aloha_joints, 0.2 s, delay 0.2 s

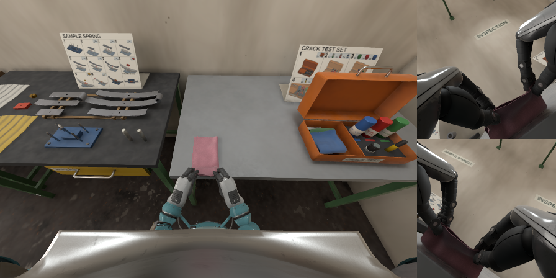R joints -7 27 -59 105 -112 -46 123, 337 -32 870, 79 35 -50, 50 11 86, 0, tips 15 38 125, 22 49 125, 5 49 125. L joints -3 32 -63 106 -108 -50 124, 338 53 870, 79 -35 -50, -49 11 -86, 0, tips 17 -38 126, 19 -51 125, 5 -48 126. Torso joints 352. Base. Head 0 54. Camera 126 0 1398, 58 0 -81, 0 -100 0
[-0.056, 0.562, -1.096, 1.846, -1.886, -0.877, 2.163, 0.00, 0.017, -0.038, 0.126, 0.019, -0.051, 0.125, 0.005, -0.048, 0.126, -0.115, 0.471, -1.026, 1.825, -1.947, -0.808, 2.148, 0.00, 0.015, 0.038, 0.125, 0.022, 0.049, 0.125, 0.005, 0.049, 0.125, 0.352, 0.000, 0.000, 0.000, 0.001, 0.948]

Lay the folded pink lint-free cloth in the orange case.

[-0.078, 0.568, -0.923, 2.163, -1.274, -0.681, 1.618, 0.01, 0.018, -0.064, 0.116, 0.019, -0.038, 0.120, 0.005, -0.040, 0.121, -0.167, 0.427, -0.833, 2.132, -1.298, -0.575, 1.522, 0.00, 0.017, 0.061, 0.116, 0.019, 0.034, 0.118, 0.005, 0.042, 0.121, 0.352, 0.000, 0.000, 0.000, 0.002, 0.948]
